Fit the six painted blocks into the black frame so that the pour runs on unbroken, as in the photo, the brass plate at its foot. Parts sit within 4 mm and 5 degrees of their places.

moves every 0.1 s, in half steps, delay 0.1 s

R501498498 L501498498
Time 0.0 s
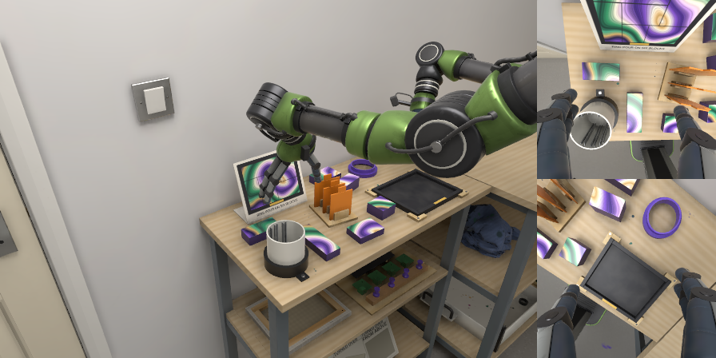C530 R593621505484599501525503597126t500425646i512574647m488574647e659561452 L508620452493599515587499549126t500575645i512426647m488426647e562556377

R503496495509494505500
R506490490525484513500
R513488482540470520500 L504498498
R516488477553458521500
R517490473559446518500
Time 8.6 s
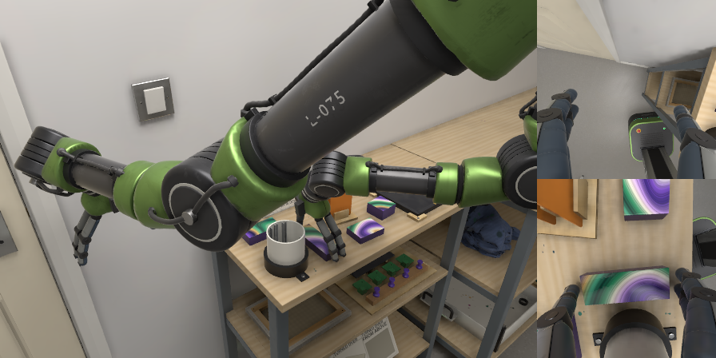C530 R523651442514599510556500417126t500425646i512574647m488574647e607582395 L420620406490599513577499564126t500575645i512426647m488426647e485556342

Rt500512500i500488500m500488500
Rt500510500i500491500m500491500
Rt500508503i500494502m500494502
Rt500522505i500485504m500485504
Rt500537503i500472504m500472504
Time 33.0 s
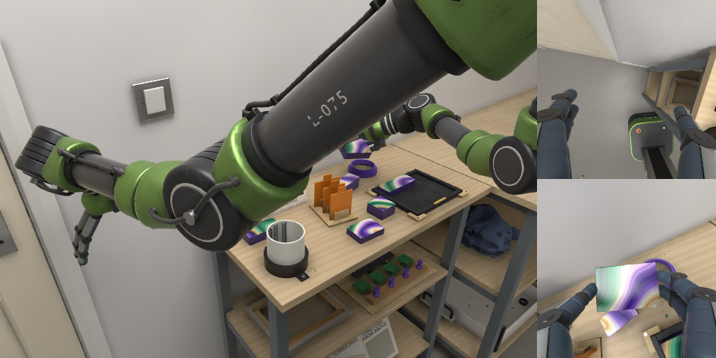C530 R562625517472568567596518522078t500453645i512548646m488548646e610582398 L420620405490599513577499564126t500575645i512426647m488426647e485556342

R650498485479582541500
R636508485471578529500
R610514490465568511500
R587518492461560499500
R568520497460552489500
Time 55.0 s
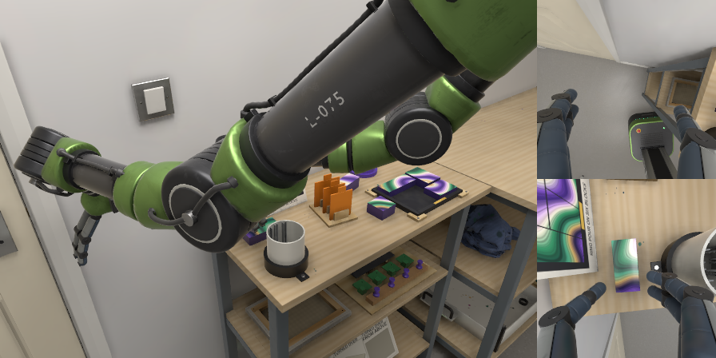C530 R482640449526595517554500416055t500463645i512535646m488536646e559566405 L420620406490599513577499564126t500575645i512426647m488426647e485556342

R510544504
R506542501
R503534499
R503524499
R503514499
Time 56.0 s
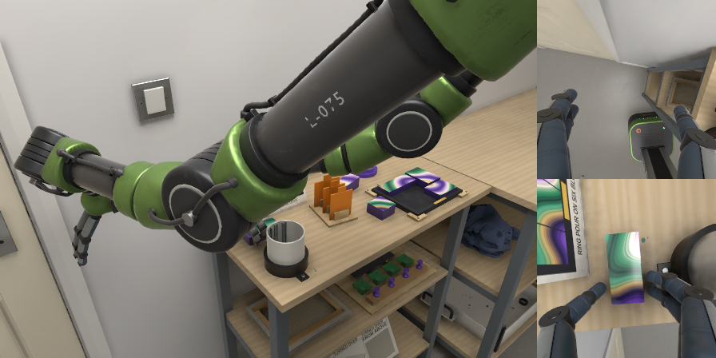C530 R483651450526595517554500416054t500464645i512535646m488536646e556563407 L420620405490599513577499564126t500575645i512426647m488426647e485556342

Rt500508498i500494499m500494499
Rt500519493i500486496m500487496
Rt500530486i500476492m500477492
Rt500532486i500473491m500474492
Rt500531486i500472490m500473491
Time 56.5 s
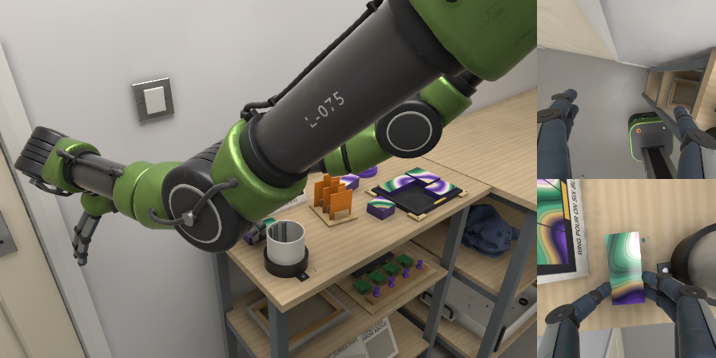C530 R483651450526595517554500416038t500473644i512528646m488528646e556563407 L420620405490599513577499564126t500575645i512426647m488426647e485556342

Ri500471490m500472491
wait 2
R505470503504502505500
R511444509512506512500
R525426517528514527500
R536424525540524541500
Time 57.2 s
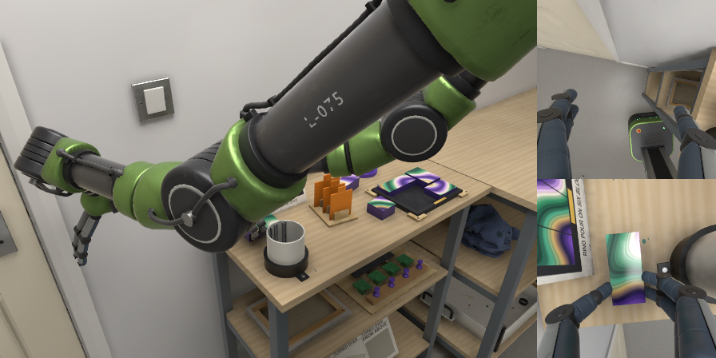C530 R483647451524595519553504415037t500474644i512528646m488528646e559565406 L419620406490599513577499564126t500575645i512426647m488426647e485556342

R549428528549532554500
R554432526551538562500
R558442520551544566500
R560450513547546569500
R563460508539548573500
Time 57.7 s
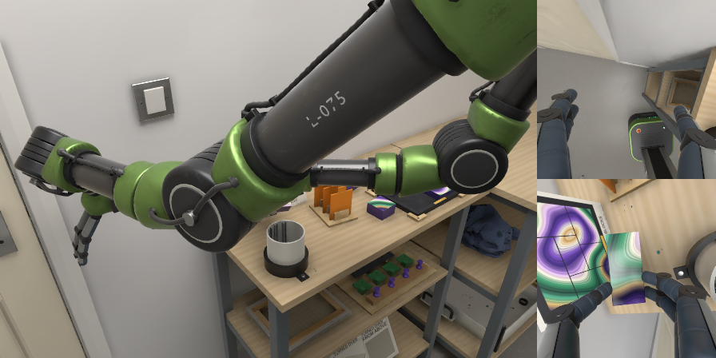C530 R492632457496588547522547415037t500474644i512528646m488528646e582577399 L420620405490599513577499564126t500575645i512426647m488426647e485556342

R566470503533548577500
R570480496523550580500
R572486490518548581500
R575494485508548582500
R575502481498546583500
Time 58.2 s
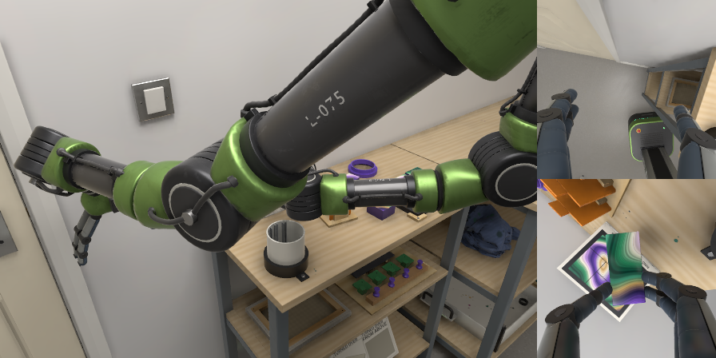C530 R504625458475567570466561429037t500474644i512528646m488528646e597581395 L420620406490599513577499564126t500575645i512426647m488426647e485556342

R577510477489544583500
R578516475480544582500t500530488m500472490
R580520477471546578500
R581522479461548575500
R582522485454550568500
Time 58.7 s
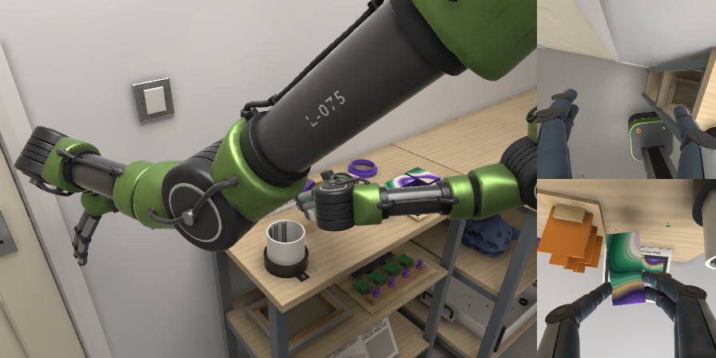C530 R521627453463551577415514450037t500474644i512528646m488528646e611582393 L420620406490599513577499564126t500575645i512426647m488426647e485556342

R585518489449552560500
R585512499445554555500
R587506507444558550500
R589502520443562547500
R592498526445564544500
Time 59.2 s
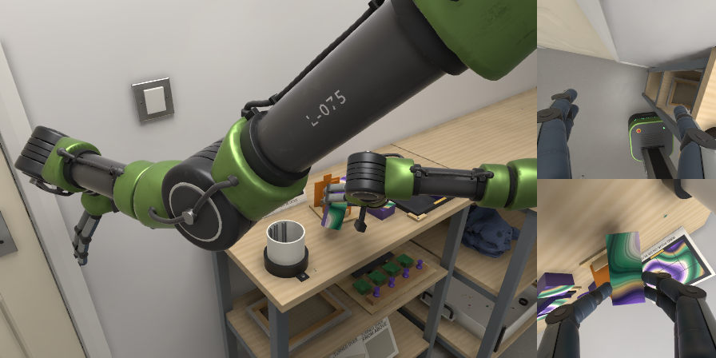C530 R539631451467563570409460493037t500474644i512528646m488528646e625581390 L420620406490599513577499564126t500575645i512426647m488426647e485556342

R595498533450568542500
R597498534456572541500
R598498535461578540500
R598498535465580537500
R596502535470582538500
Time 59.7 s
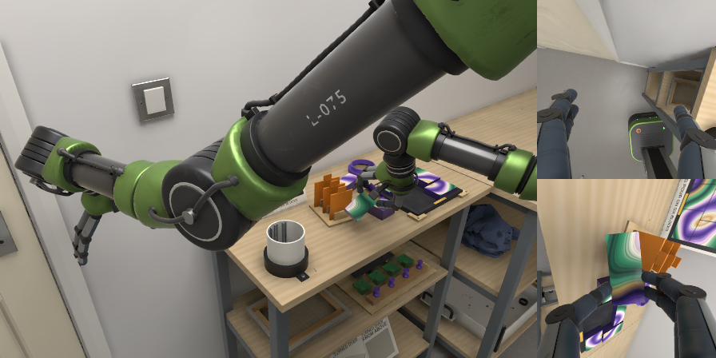C530 R560632458477578558438442553037t500474644i512528646m488528646e628579379 L420620406490599513577499564126t500575645i512426647m488426647e485555342

R593504536472584537500
R590508537475584536500
R585508538475584536500
R580512538477584537500
R572516535479584539500
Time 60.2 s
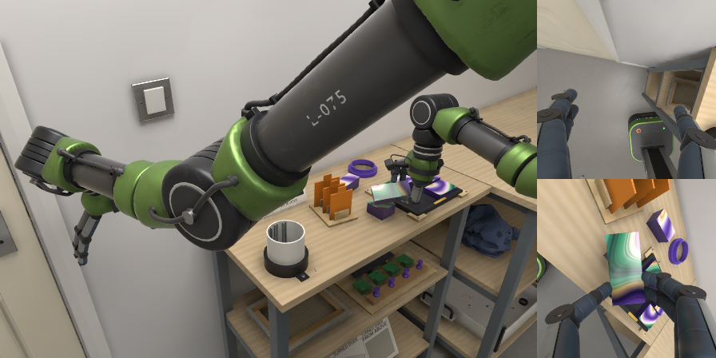C530 R580633466489585551500449586037t500474644i512528646m488528646e620579373 L420620406490599513577499564126t500575645i512426647m488426647e485555342

R566518534478582540500
R557520533475578541500
R545520534471572539500
R533520534468564537500
R521524531468550532500
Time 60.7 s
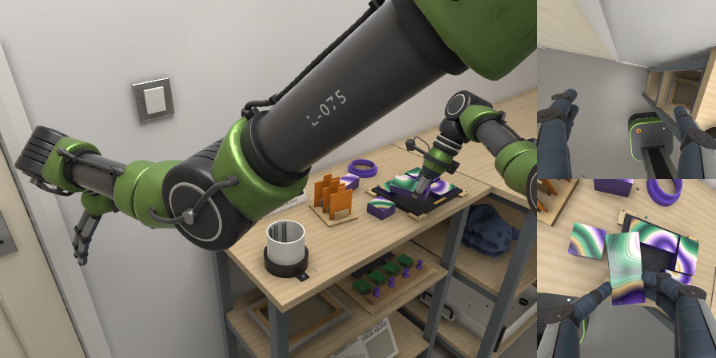C530 R593637473490591540563475574037t500474644i512528646m488528646e611580378 L420620406490599513577499564126t500575645i512426647m488426647e485555342

R510526525470536526500
R505518515481520516500
R501508506
hold
R501500498
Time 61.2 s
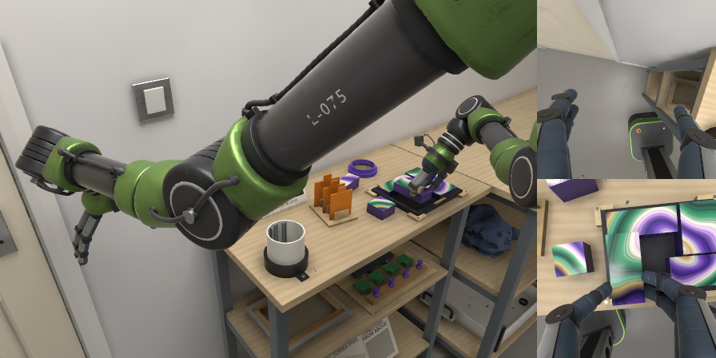C530 R596642478483595525582500557037t500474644i512528646m488528646e610582388 L420620406490599513577499564126t500575645i512426647m488426647e485556342

R501498498500500500500
hold
hold
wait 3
R500500496
hold
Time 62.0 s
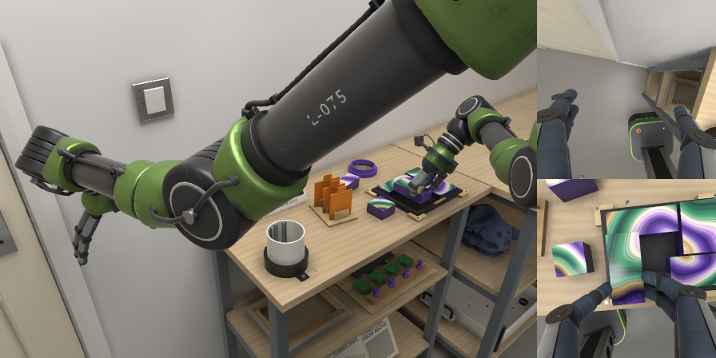C530 R595642478483595525582500557037t500474644i512528646m488528646e610582388 L420620406490599513577499564126t500575645i512426647m488426647e485556342

R499500497t500529489i500471489
hold
hold
R499500497
R497502498503502499500
R495506497
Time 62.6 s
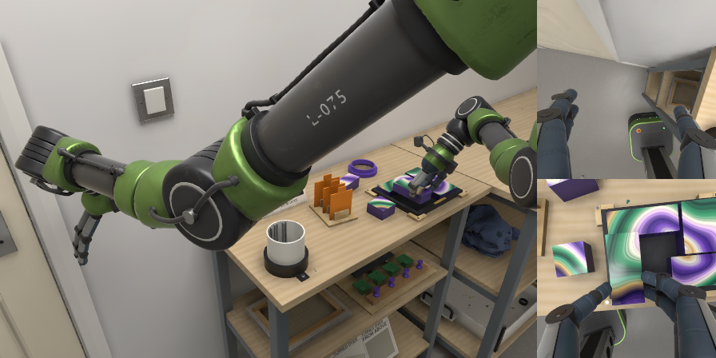C530 R595642478483595525582500557037t500473644i512527646m488528646e610582388 L420620406490599513577499564126t500575645i512426647m488426647e485556342

R497508498
R498510499501500498500
R500510500
R500512500
R500512500
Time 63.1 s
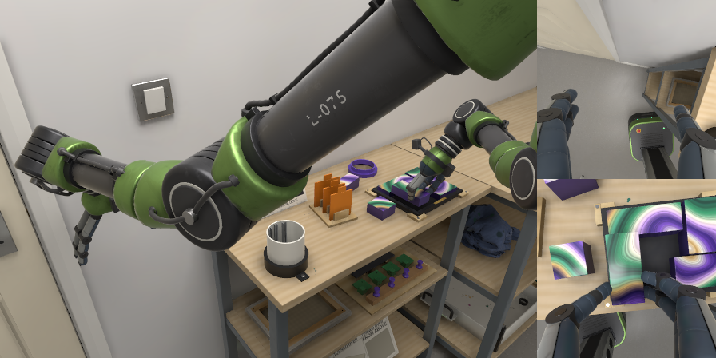C530 R594644478484595526583498556037t500473644i512527646m488528646e610582387 L420620406490599513577499564126t500575645i512426647m488426647e485556342

R499512502
R499512502
R500512500
R501512498
R501512498
